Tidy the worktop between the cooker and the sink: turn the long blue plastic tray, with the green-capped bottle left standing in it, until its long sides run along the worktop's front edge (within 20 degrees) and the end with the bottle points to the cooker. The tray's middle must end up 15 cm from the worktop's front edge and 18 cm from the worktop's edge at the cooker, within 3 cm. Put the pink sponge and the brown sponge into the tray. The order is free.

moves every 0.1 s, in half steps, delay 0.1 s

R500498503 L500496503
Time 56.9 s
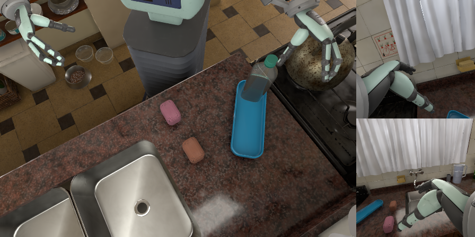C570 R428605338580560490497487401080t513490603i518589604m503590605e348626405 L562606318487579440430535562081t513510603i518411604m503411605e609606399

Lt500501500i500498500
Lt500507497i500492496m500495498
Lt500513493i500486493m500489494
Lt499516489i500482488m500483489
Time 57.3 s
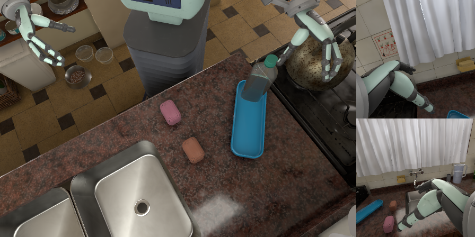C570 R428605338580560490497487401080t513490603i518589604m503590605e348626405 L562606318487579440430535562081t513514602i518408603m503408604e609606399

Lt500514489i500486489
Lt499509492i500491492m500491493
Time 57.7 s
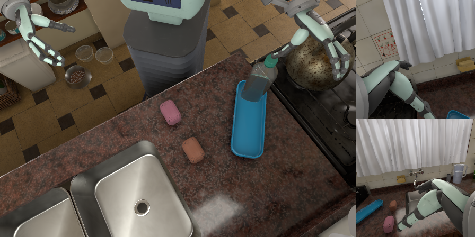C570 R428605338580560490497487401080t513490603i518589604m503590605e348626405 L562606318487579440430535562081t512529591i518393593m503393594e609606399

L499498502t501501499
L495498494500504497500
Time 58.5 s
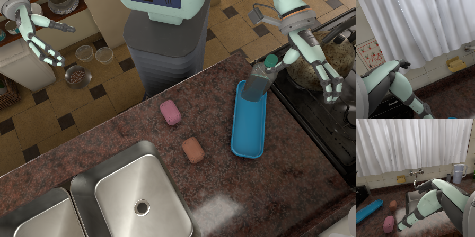C570 R429605338580560490497487401080t513490603i518589604m503590605e348626405 L553607302488583445450543575081t513531589i518390590m503389591e604598386

L442502420494540468500
L440502422490542466500
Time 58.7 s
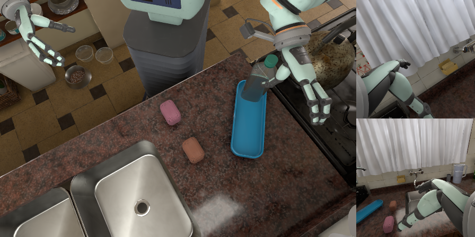C570 R428605338580560490497487401080t513490603i518589604m503590605e348626405 L547607293490583445466549580081t513531589i518390590m503389591e600593381

L439502424488544466500
R500498503 L439504428485546462500
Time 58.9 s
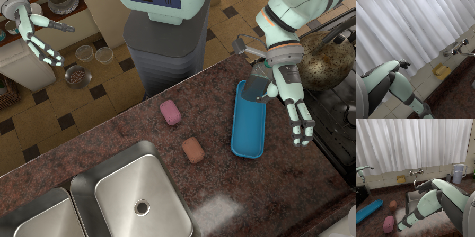C570 R428605338580560490497487401080t513490603i518589604m503590605e348626405 L540608284492583444486555583081t513531589i518390590m503389591e596590375

L439508434482546460500
L444510444481544459500
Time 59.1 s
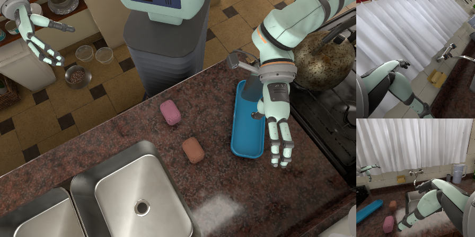C570 R428605338580560490497487401080t513490603i518589604m503590605e348626405 L533609275495580441509559580081t513531589i518390590m503389591e591587370

L447510454479544457500
L453514463479544457500
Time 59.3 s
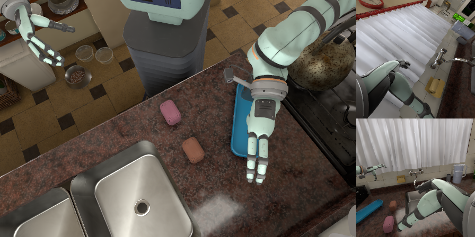C570 R428605338580560490497487401080t513490603i518589604m503590605e348626405 L527610269497577436532561572081t513531589i518390590m503389591e587585366

L458518472480544456500
L466524482481542454500
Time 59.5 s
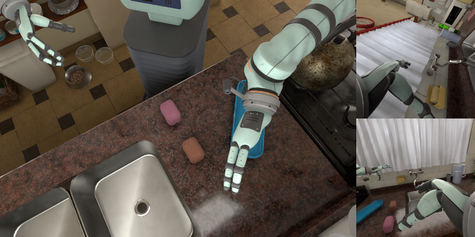C570 R428605338580560490497487401080t513490603i518589604m503590605e348626405 L522612265498572431553559561081t513531589i518390590m503389591e584585363

L471528492484540454500
L480534503485540452500
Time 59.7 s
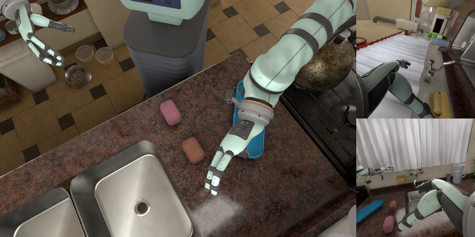C570 R428605338580560490497487401080t513490603i518589604m503590605e348626405 L519616263500568426572551547081t513531589i518390590m503389591e582584361

L489540512487540453500
L502550524491540454500
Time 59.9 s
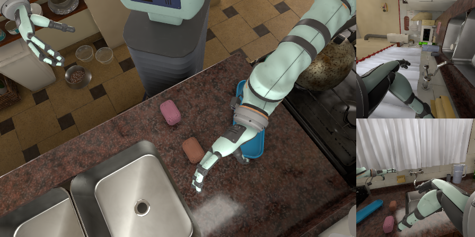C570 R428605338580560490497487401080t513490603i518589604m503590605e348626405 L517620263500563423586539532081t513531589i518390590m503389591e580582361

L516562539496540455500
L531568550502538460500
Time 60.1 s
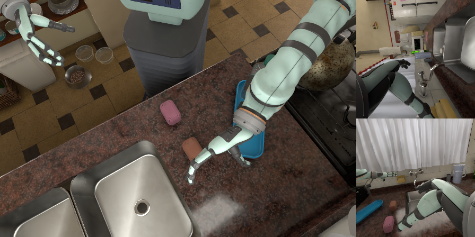C570 R428605338580560490497487401080t513490603i518589604m503590605e348626405 L517626266499561421596523517081t513531589i518390590m503389591e580580362

L542568555509536467500e497478515
L548566557513532475500
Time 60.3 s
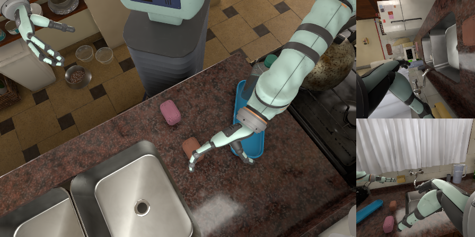C570 R428605338580560490497487401080t513490603i518589604m503590605e348626405 L521634271497562422600509503081t513531589i518390590m503389591e580578364

L552564555516528482500
L554562554518526489500e505500506
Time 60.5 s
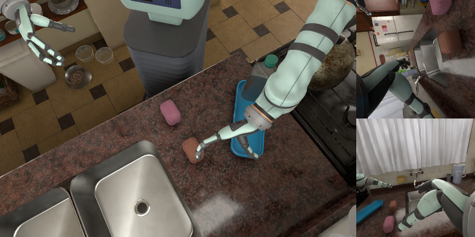C570 R428605338580560490497487401080t513490603i518589604m503590605e348626405 L526642278493566425600500491081t513531589i518390590m503389591e582578365

L557560554520524493500e508506503
L557556551519522494500
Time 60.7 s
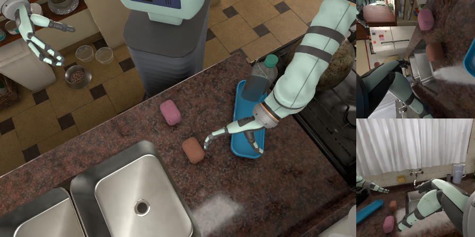C570 R428605338580560490497487401080t513490603i518589604m503590605e348626405 L532649284488571431598497481081t513531589i518390590m503389591e583579366

L555554547520522497500
L548546540517518500500
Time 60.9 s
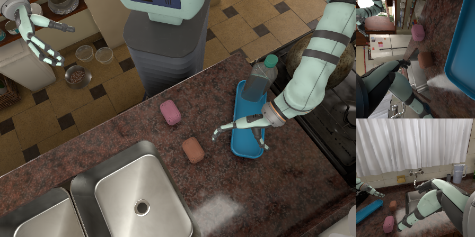C570 R428605338580560490497487401080t513490603i518589604m503590605e348626405 L538656289484576437596497472081t513531589i518390590m503389591e585581367

L535532530513512502500
L520516520509508501500
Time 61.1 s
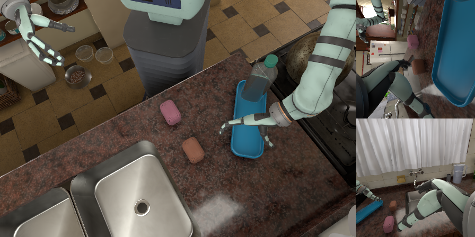C570 R428605338580560490497487401080t513490603i518589604m503590605e348626405 L543661293479579443594500466081t513531589i518390590m503389591e586584366

hold
hold
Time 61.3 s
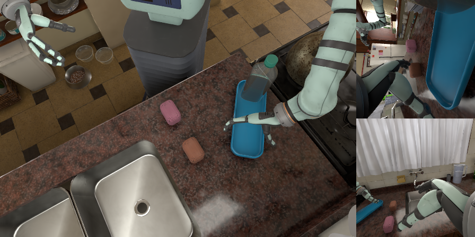C570 R429605338580560490497487401080t513490603i518589604m503590605e348626405 L545663295477581445593501463081t513531589i518390590m503389591e587584366

hold
hold
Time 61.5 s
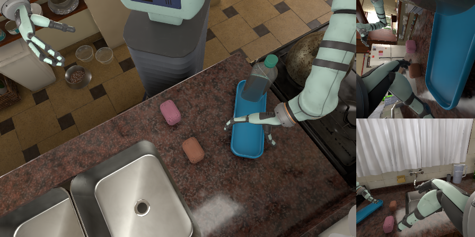C570 R428605338580560490497487401080t513490603i518589604m503590605e348626405 L545663295478581446593501463081t513531589i518390590m503389591e586584366

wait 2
L499494504
hold
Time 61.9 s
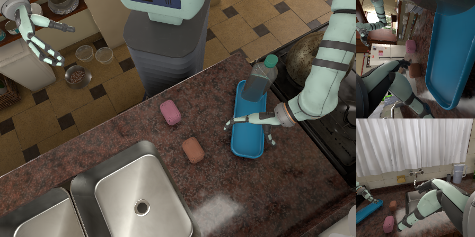C570 R428605338580560490497487401080t513490603i518589604m503590605e348626405 L545663295478581446593501463081t513531589i518390590m503389591e587584366

hold
hold
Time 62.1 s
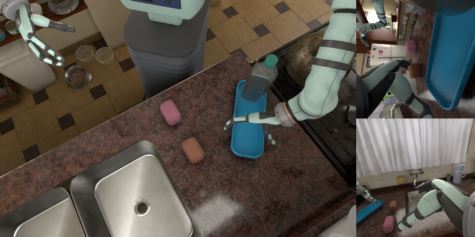C570 R428605338580560490497487401080t513490603i518589604m503590605e348626405 L545662295478581446593501463081t513531589i518390590m503389591e587584366

L506512505
L511528505
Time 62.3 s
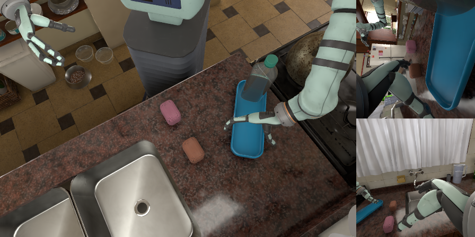C570 R428605338580560490497487401080t513490603i518589604m503590605e348626405 L545664295478581446593501463081t513531589i518390590m503389591e587584366

L512542507
L511546508t500498503i500505504m500504503
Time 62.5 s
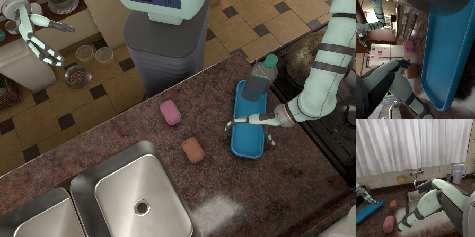C570 R428605338580560490497487401080t513490603i518589604m503590605e348626405 L547669295478581446593501463081t513531589i518390590m503389591e587586364

L507538508t500492507i500511508m500509507
L502526507t500489509i500515510m500513509
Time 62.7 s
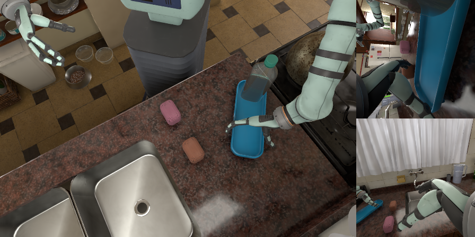C570 R428605338580560490497487401080t513490603i518589604m503590605e348626405 L548674296478581446593501463081t513529592i518394594m503393594e586589363

L500512507t500490507i500514509m500512509
Lt500493504i500504503m500510507
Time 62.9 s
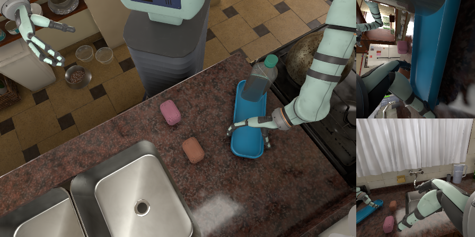C570 R428605338580560490497487401080t513490603i518589604m503590605e348626405 L548675296477581446593501463081t513522597i517401599m503401600e586589362

L500498503500498497500t500501499i501500499m500505503
Lt500504496i501507503m500501499
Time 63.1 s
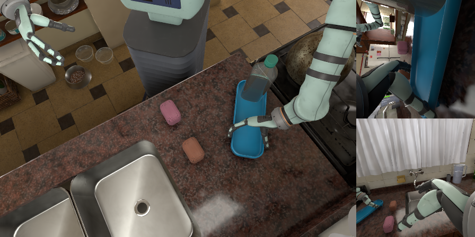C570 R428605338580560490497487401080t513490603i518589604m503590605e348626405 L548675297478581445593501464081t513521598i516401599m503406603e586589362

Lt500501498i501509504m500500498
L502498501500500500500m500500499
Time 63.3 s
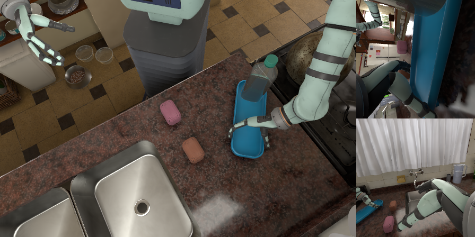C570 R428605338580560490497487401080t513490603i518589604m503590605e348626405 L547675297479581446593501464081t513524595i516403600m503406602e586589362

L502498501
Lt500499501
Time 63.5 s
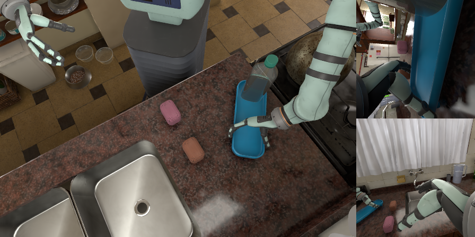C570 R428605338580560490497487401080t513490603i518589604m503590605e348626405 L547675297478581446593501464081t513523595i516405601m503406602e586589362

hold
L498500503498504499500
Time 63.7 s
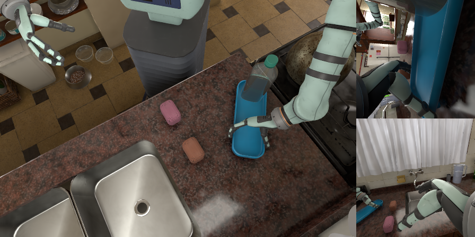C570 R428605338580560490497487401080t513490603i518589604m503590605e348626405 L547675297478581446593501464081t513523596i516405601m503406602e586589362

L490498507498508499500
L482498511500512500500
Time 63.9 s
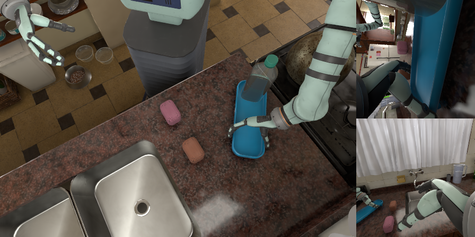C570 R428605338580560490497487401080t513490603i518589604m503590605e348626405 L547675297477581446592501462081t513523596i516406601m503406602e586589362

L473498517500518500500
L465498524498524499500
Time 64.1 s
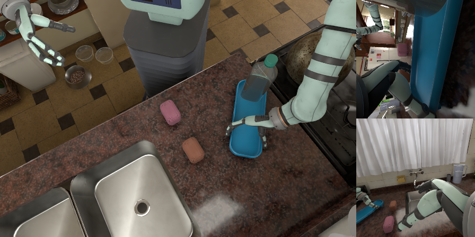C570 R428605338580560490497487401080t513490603i518589604m503590605e348626405 L544675298473581448590501456081t513523596i516406601m503406602e585589361

L460498528500526497500
L457498528501528498500
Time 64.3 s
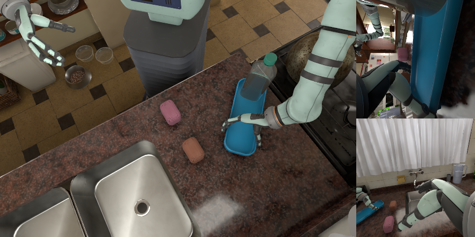C570 R428605338580560490497487401080t513490603i518589604m503590605e348626405 L539675301469581450585501448081t513523596i516406601m503406602e583588360

L459498529500528500500
L458498531498528499500
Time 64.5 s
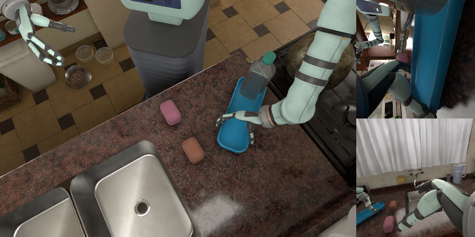C570 R428605338580560490497487401080t513490603i518589604m503590605e348626405 L535675304464581454579501439081t512523596i516406601m503406602e581588358

L458498531498528499500
L459498532500528500500
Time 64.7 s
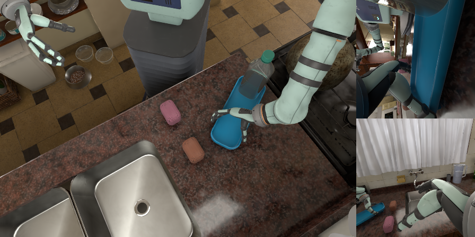C570 R428605338580560490497487401080t513490603i518589604m503590605e348626405 L530675307459581458573501431081t512523596i516406601m503406602e579587357

L461498533500528500500
L461498533500528500500
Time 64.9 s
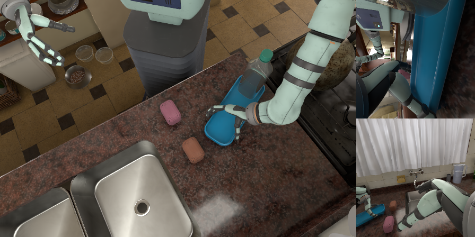C570 R428605338580560490497487401080t513490603i518589604m503590605e348626405 L526675311455581462565501424081t512523596i516406601m503406602e577586355

L461498533500528500500
L462498535498528499500t500496502i502505502m500502501
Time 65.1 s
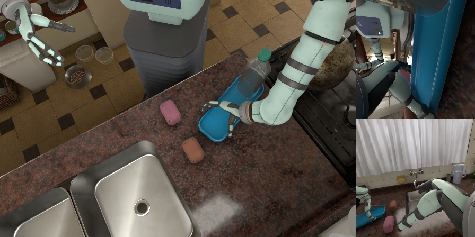C570 R428605338580560490497487401080t513490603i518589604m503590605e348626405 L521675314451581467557501418081t512523596i516406601m503406602e574586353

L464498536498528499500
L468498531500524500500
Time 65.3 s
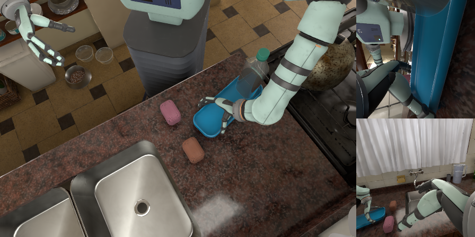C570 R428605338580560490497487401080t513490603i518589604m503590605e348626405 L517675318448581472548501412081t512521597i517406601m503407603e571585352

L474500526500520500500i501505503
L483500520498514499500t500501500i500502501
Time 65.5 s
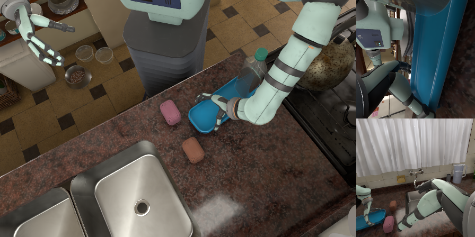C570 R428605338580560490497487401080t513490603i518589604m503590605e348626405 L514675320446581477541501409081t512520597i517404601m503408603e569585351

L491498513498508499500t499502499i499501500m500499499
L494498508t499502499i500501500m500497499
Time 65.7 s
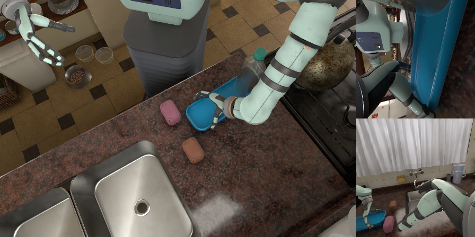C570 R428605338580560490497487401080t513490603i518589604m503590605e348626405 L513675322446581478538501408081t511522597i516404601m503408603e568584351

L496498505499502502500t498502498i500499499m500496498
L499498502t499503498i500498499m500496498
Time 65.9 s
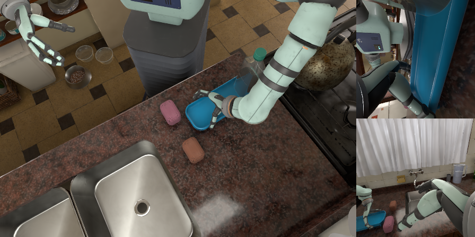C570 R428605338580560490497487401080t513490603i518589604m503590605e348626405 L513675322445581479537501407081t511523596i516404600m503405602e568585350

Lt501506495i500493495m500492495
Lt503507493i501490492m500489493
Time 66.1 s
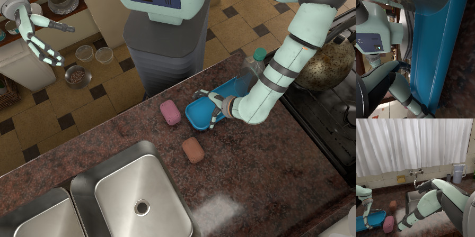C570 R428605338580560490497487401080t513490603i518589604m503590605e348626405 L513675322445581479537501407081t510526594i516401599m503402600e568585350

Lt502504497m500491494
L500496503t501500500i501495496
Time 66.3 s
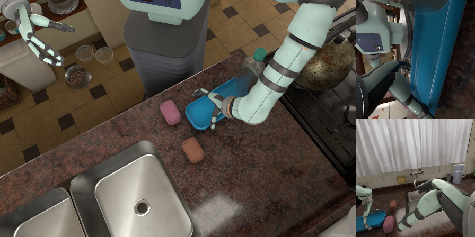C570 R428605338580560490497487401080t513490603i518589604m503590605e348626405 L513675322445581479537501407081t512530590i517395593m503395595e568585350

L508482503m500498498
L516466502m500499499
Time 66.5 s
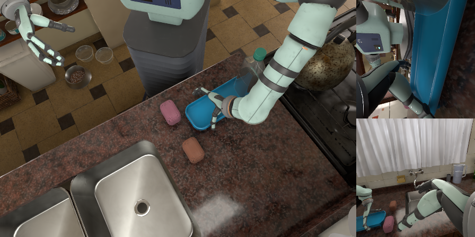C570 R428605338580560490497487401080t513490603i518589604m503590605e348626405 L513674322445581478537501407081t512529591i517393592m503393594e569584351

L528450488501502506500
L542438469500506510500
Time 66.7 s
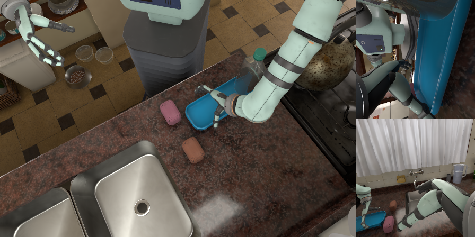C570 R428605338580559490497487401080t513490603i518589604m503590605e348626405 L516669321444580479537501407081t512529591i517393592m503393593e572583354

L548444444501502516500
L547460428501496518500
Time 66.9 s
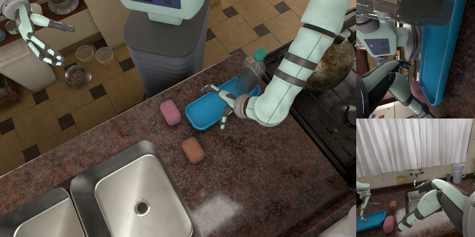C570 R428605338580560490497487401080t513490603i518589604m503590605e348626405 L521663315439577480535504407081t512529591i517393592m503393593e574583354

L537470433503484517500
L523474448505472514500
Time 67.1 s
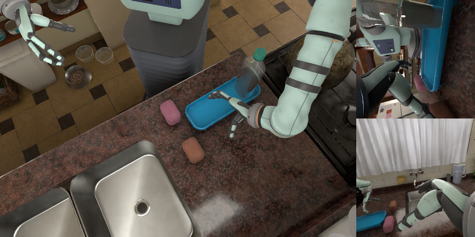C570 R428605338580560490497487401080t513490603i518589604m503590605e348626405 L526659307435573478540507409081t512529591i517393592m503393593e574586353

L517474460503466512500
L514474468503464510500
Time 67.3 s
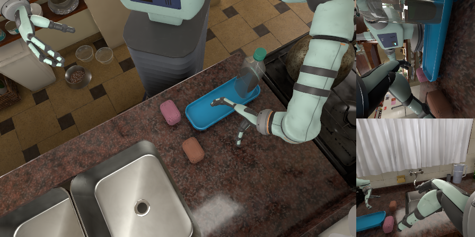C570 R428605338580560490497487401080t513490603i518589604m503590605e348626405 L527657302435570471551511414081t512529591i517393592m503393593e575587354

R512506501500504500500 L511474471504464508500
R524522495500508500500 L508476471504466508500
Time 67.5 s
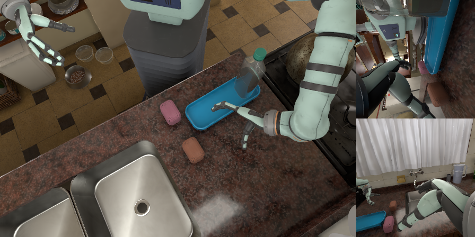C570 R429606338580560489496487401080t513490603i518589604m503590605e348626405 L529654298438569463562514422081t512529591i517393592m503393593e578587355

R542542486500508503500 L506478472502466507500
R559558481499506504500 L505480476502464507500
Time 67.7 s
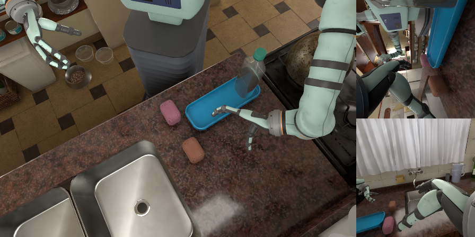C570 R434611336579560487493487401080t513490603i518589604m503590605e349627402 L530652294441568457571517431081t512529591i517393592m503393593e579587357

R567566479501500506500 L505478476504464508500
R569570481501494506500 L505478476505466506500
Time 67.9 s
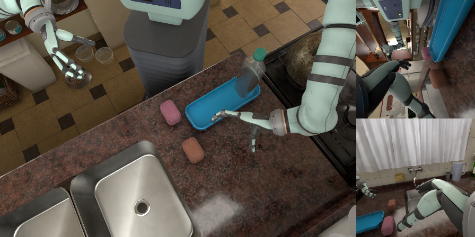C570 R441619333577562487493487401080t513490603i518589604m503590605e352630396 L530650291446567450579520442081t512529591i517393592m503393593e582586359

R570570479501488506500 L504478478505466506500
R568570478502484507500e546544450 L503478480504466505500
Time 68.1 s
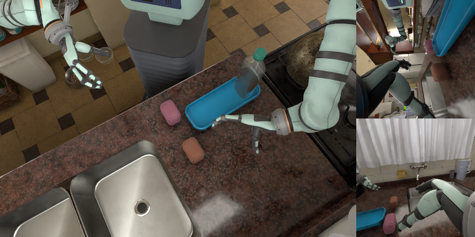C570 R449627331577563490498488401080t513490603i518589604m503590605e357634391 L531648288451567445585524454081t512529591i517393592m503393593e583586361

R568572478502482507500 L501478481504466505500
R568572478502478507500 L501478481505464506500
